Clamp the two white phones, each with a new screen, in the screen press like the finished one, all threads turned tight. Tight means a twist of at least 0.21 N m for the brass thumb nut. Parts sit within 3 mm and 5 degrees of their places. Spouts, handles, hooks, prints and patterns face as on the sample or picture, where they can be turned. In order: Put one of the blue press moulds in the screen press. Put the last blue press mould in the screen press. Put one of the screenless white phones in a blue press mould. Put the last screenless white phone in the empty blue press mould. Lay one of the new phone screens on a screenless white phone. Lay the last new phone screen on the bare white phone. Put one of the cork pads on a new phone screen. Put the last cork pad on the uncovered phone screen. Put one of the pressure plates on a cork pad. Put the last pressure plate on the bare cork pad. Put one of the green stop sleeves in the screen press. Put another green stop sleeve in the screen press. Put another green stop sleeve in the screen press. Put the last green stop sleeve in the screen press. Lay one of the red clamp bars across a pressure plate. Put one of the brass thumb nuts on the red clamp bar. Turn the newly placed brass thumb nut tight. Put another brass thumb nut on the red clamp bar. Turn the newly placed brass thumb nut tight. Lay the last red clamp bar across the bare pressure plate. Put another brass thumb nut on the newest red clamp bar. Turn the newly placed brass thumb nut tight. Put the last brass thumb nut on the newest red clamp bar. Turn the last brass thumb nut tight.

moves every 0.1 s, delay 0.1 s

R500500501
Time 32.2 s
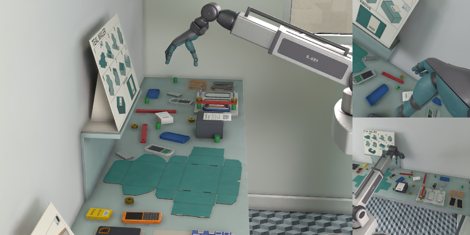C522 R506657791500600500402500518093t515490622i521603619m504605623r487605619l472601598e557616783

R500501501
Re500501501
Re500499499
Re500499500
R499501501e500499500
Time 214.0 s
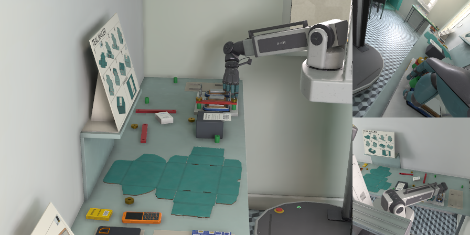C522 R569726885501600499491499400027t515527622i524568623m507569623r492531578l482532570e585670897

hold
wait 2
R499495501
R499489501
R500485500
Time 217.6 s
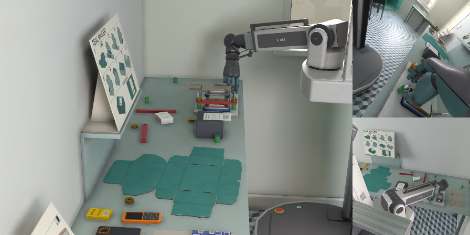C522 R570717886500600500491500400028t515526622i524569623m506569623r491531579l482533570e585662897

R495470492500495500500t500497500i500503500m500503500
R493464481500491500500
R490468467500488500500
R487477455499486500500
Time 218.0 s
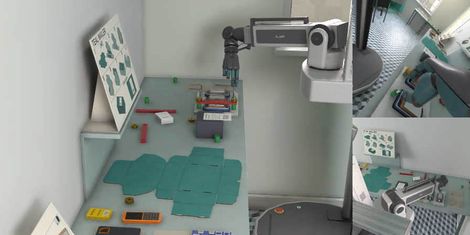C522 R568704881500600501500501400033t515523622i524572623m506572623r491531579l482533570e581650890

R485486448499484500500
R485493446499483500500
R486497445499482500500
R486499445499482500500
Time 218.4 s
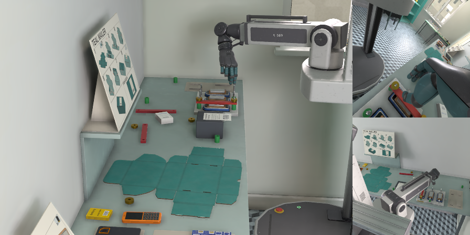C522 R562699859500600501523501403034t515523622i524572623m506572623r491531579l482533570e572647871

R486500444499481500500
R486501444499481500500
R487501444499480500500
R488500444499480500500
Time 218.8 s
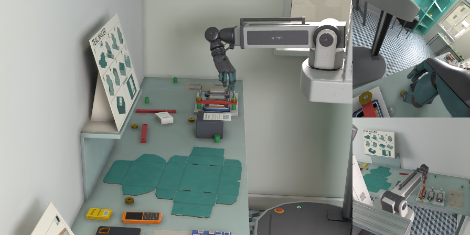C522 R557699839500600501546501411034t515523622i524572623m506572623r491531579l482533570e564647855

R488500444499480500500
R488500445499480500500
R488501445498480500500
R488501445498481500500
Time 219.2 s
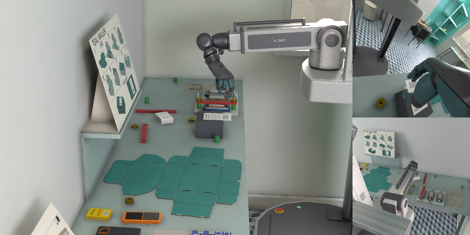C522 R552698816500600501569501428034t515523622i524572623m506572623r491531579l482533570e555647832

R487505446499482500500
R487509447499483500500
R488518450499483500500
R490527455499484500500
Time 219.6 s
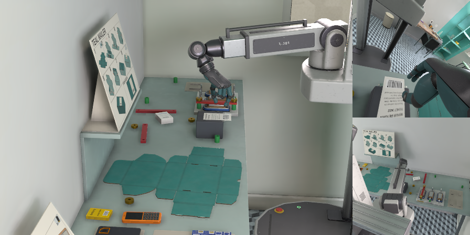C522 R547700793500600501586501449034t515523622i524572623m506572623r491531579l482533570e545648808

R492536465499486500500
R494540477498489500500
R496534490499492500500
R498524497499495500500
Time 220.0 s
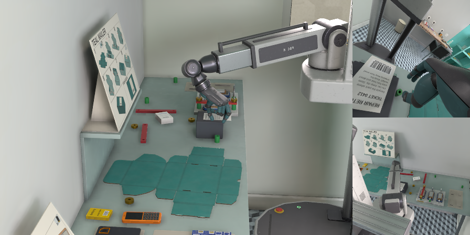C522 R543714778500600501594500467034t515523622i524572623m506572623r491531579l482533570e539660791

R500512500
hold
hold
hold
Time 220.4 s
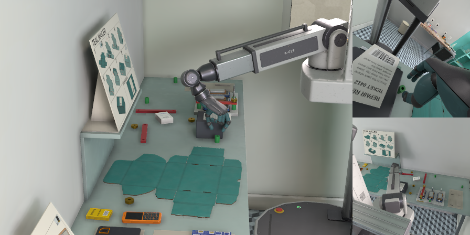C522 R543721777500600500596500471034t515523622i524572623m506572623r491531579l482533570e539666789

hold
hold
hold
R499499502
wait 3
R499507502
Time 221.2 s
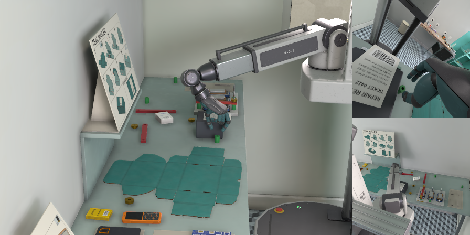C522 R543720777500600500596500471034t515523622i524572623m506572623r491531579l482533570e539665789

R499514503
R499519503500499500500
R499519502
R500516501
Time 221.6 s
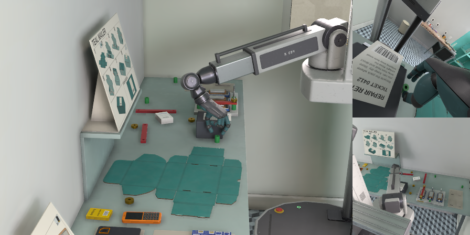C522 R543725778500600500596500472034t515523622i524572623m506572623r491531579l482533570e538669790

R500511501
hold
hold
Rt500503500i500496500m500498500
